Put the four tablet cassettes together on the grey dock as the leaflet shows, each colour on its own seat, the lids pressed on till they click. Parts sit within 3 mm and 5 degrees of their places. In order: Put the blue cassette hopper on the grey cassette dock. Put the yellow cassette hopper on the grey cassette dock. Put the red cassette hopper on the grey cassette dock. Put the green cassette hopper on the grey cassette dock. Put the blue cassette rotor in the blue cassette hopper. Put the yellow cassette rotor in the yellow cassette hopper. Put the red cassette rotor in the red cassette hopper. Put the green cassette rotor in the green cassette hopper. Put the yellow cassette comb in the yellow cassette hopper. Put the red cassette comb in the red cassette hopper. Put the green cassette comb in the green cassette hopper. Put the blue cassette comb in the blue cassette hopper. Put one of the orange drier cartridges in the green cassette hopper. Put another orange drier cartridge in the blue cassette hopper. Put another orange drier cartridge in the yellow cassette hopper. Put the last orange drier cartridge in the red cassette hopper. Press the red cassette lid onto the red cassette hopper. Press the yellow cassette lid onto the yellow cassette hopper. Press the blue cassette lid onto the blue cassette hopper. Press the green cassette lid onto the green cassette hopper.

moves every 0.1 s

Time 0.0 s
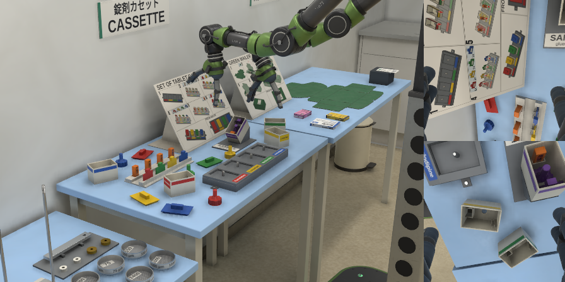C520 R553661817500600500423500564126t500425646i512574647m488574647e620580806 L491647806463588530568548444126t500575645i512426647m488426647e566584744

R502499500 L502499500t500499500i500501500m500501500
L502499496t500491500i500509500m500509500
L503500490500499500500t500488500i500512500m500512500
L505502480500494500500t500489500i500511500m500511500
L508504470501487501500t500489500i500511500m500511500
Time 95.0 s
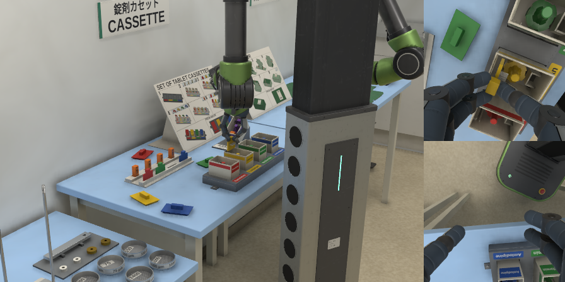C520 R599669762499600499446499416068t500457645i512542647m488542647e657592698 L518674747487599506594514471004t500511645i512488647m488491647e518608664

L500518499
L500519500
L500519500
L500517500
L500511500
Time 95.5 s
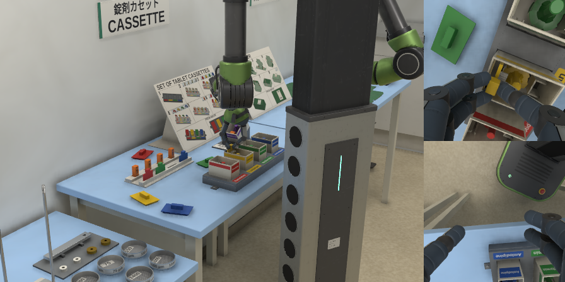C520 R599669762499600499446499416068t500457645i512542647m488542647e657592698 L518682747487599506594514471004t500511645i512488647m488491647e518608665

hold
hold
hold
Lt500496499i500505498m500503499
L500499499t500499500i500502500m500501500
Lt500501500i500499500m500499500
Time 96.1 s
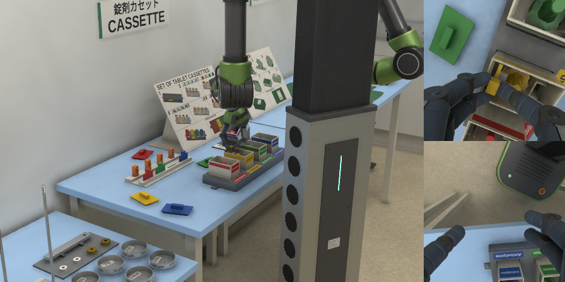C520 R599669762499600499446499416068t500457645i512542647m488542647e657592698 L518683747487599506594514471005t500511646i512488647m488491647e518608665

L500498500t500502500i500498500m500498500
L500497500t500503500i500497500m500496500
L498494499t500504500i500496500m500495500
L490489496501502500500t500511500i500489500m500487500
L478485491503505501500t500510500i500492500m500489500
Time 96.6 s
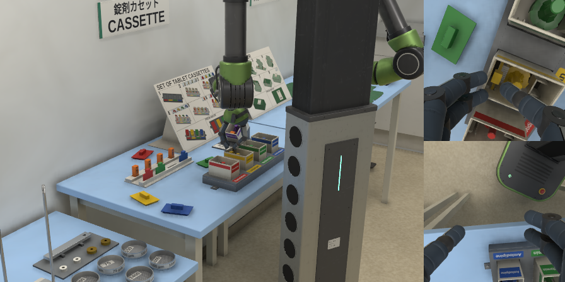C520 R599669762499600499446499416068t500457645i512542647m488542647e657592698 L517681747487599507594515470017t500517646i512482647m488484647e518608664

L461487484505510503500
L447491478507513505500
L438496475507515507500
L434500473506516508500t500501500
L432504473503516509500
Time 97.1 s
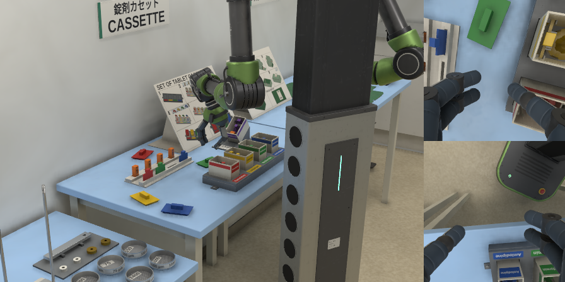C520 R599669762499600499446499416068t500457645i512542647m488542647e657592698 L496677739483597518587523456031t500524646i512476647m488476647e525607659

L430507472500517509500
L430509473498517509500
L429510473497517508500
L430512473497517507500
L431514473496516505500
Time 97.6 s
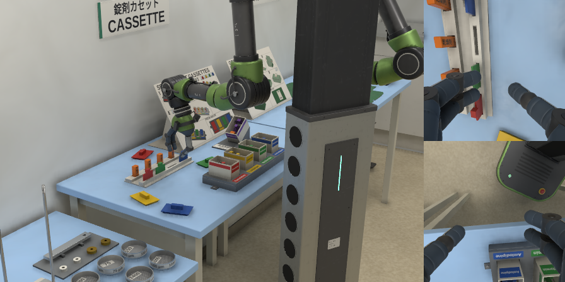C520 R599669762499600499446499416068t500457645i512542647m488542647e657592698 L467681728478595523570532436031t500525646i512476647m488476647e527608667

L437515475495515501500
L445515479494513498500
L460514485494509496500
L474512491495506496500
L488508495
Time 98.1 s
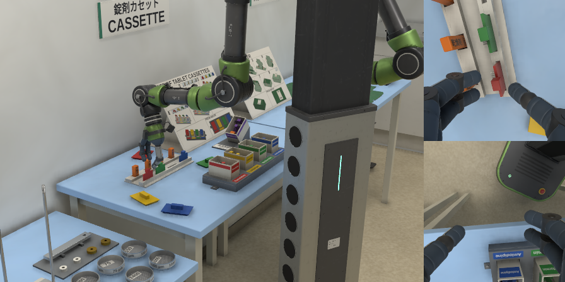C520 R599669762499600499446499416068t500457645i512542647m488542647e657592698 L446687720485597520559525423031t500525646i512476647m488476647e516609678

hold
L499500499
hold
hold
hold
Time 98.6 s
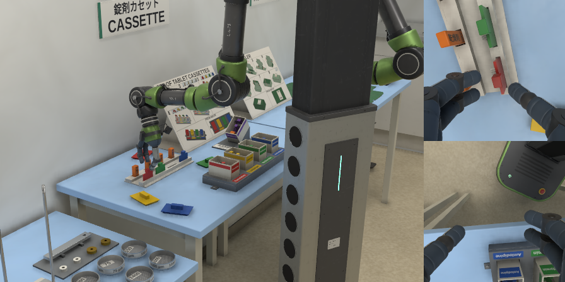C520 R599669762499600499446499416068t500457645i512542647m488542647e657592698 L445688719486597519558524422031t500525646i512476647m488476647e514609679

L501507500t500494500i500506500m500506500
L501513500
L502517500t500494500i500507500m500506500
L501515500t500494500i500507500m500506500
L501510500t500494500i500507500m500506500
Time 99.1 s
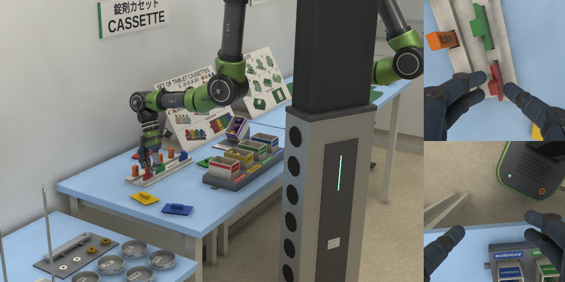C520 R599669762499600499446499416068t500457645i512542647m488542647e657592698 L445693720486597519558524422017t500518646i512484647m488483647e513609680

Lt500494500i500507500m500506500
Lt500494499i500507499m500506499
Lt500494499i500507499m500506499
L500497500t500499499i500502499m500502499
L500493499t500496498i500502499m500504498
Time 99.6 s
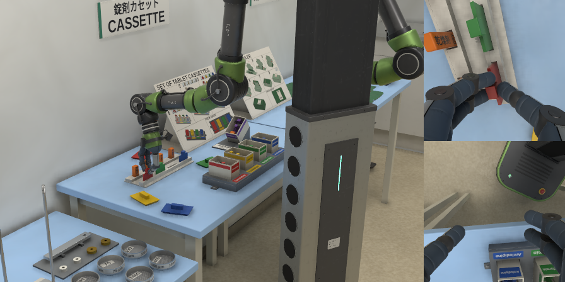C520 R599669762499600499446499416068t500457645i512542647m488542647e657592698 L445694720486597519558524422004t500512646i512493647m488488647e513609680

L501487499500501501500t500495498i500503499m500506498
L504481500500505501500
L510479501500514500500i500502499
L516480501500525500500t500495498m500506498
L522482502500534500500
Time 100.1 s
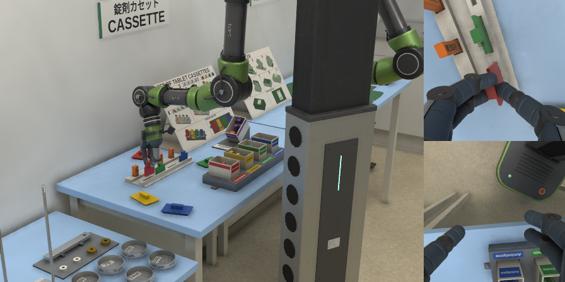C520 R599669762499600499446499416068t500457645i512542647m488542647e657592698 L447687720488597521547524415003t500511645i512495646m488488647e516609678

L526485502500540500500
L527486503500543500500
L528488503500545500500
L528488503500545500500
L528489503500545500500
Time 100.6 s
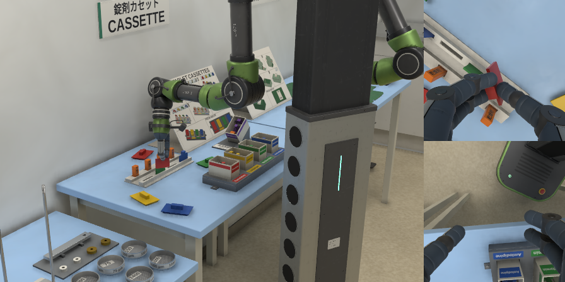C520 R599669762499600499446499416068t500457645i512542647m488542647e657592698 L459681721502597524489524404002t500511645i512495645m488488647e525608671

L528490503500545500500
L528491503500545500500
L529491503500545500500
L529491503500545500500
L528492504500545500500
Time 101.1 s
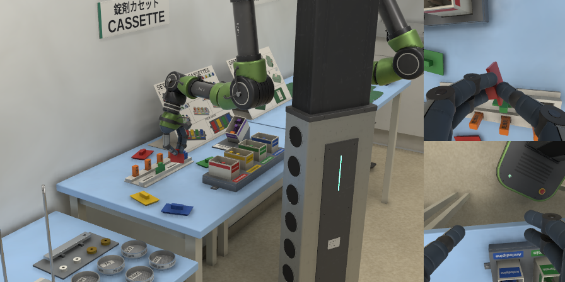C520 R599669762499600499446499416068t500457645i512542647m488542647e657592698 L471677723517597517432524431002t500511645i512495645m488488647e531607662

L528492504500545500500
L528493504501545499500
L529493504501545499500
L529493504500545500500
L529493504500545500500
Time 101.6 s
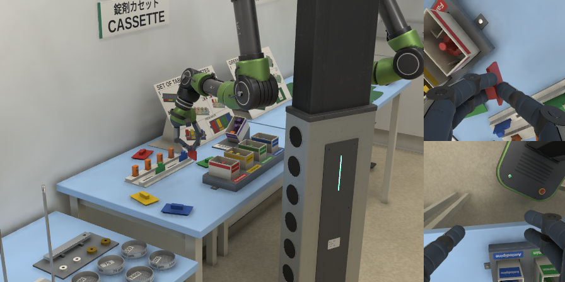C520 R599669762499600499446499416068t500457645i512542647m488542647e657592698 L484674724524597503404524488002t500511645i512495645m488488647e532604652

L529494504500545500500
L529495504501544499500
L529495504501544499500m500507497
L529496504501544500500
L527497504500541500500
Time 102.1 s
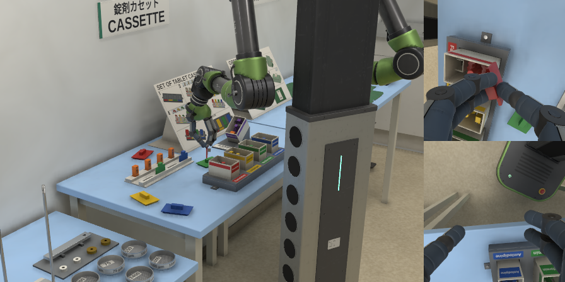C520 R599669762499600499446499416068t500457645i512542647m488542647e657592698 L495672726522597489413524544002t500511645i512495645m488489647e529602644

L523499503500536500500
L517501502500526499500
L512503502501517499500
L506503501500509499500
hold
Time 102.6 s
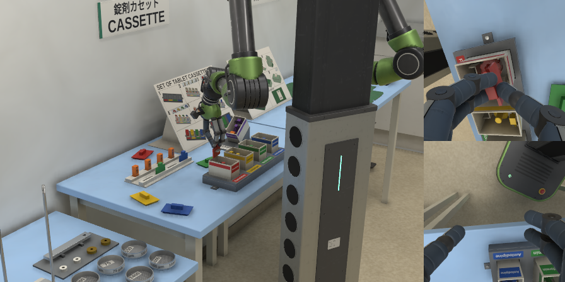C520 R599669762499600499446499416068t500457645i512542647m488542647e657592698 L503672727515597481440524577002t500511645i512495645m488489647e526601641

hold
hold
L500502500501504501500
L500504500501508502500
L500509500500508502500
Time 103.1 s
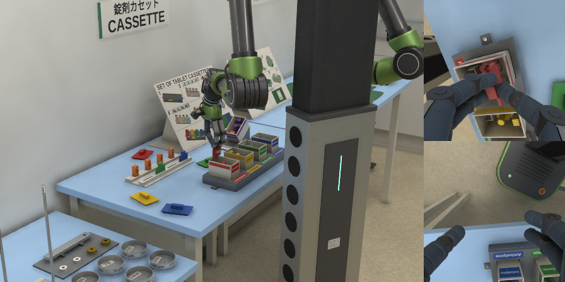C520 R599669762499600499446499416068t500457645i512542647m488542647e657592698 L503673727513597480445524580002t500511645i512495645m488489647e526601641

L500514500
L499519500
L499520500
L500518500
L500515500
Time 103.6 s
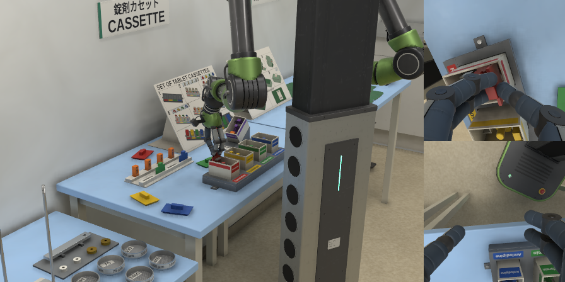C520 R599669762499600499446499416068t500457645i512542647m488542647e657592698 L503680727512597479447524582002t500511645i512495645m488489647e525602642

L500509500
hold
L500501500
hold
hold
Lt500498499m500503499
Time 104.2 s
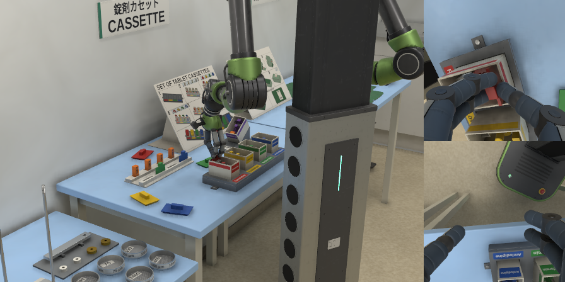C520 R599669762499600499446499416068t500457645i512542647m488542647e657592698 L503682727512597480447523582002t500511645i512495645m488489647e525602643

L500499500t500500501i500501500m500501500
Lt500502500i500498500m500499500
Lt500503500i500497500m500497500
L500497500t500504500i500495500m500496500
L499494500501499500500t500508500i500489501m500492500
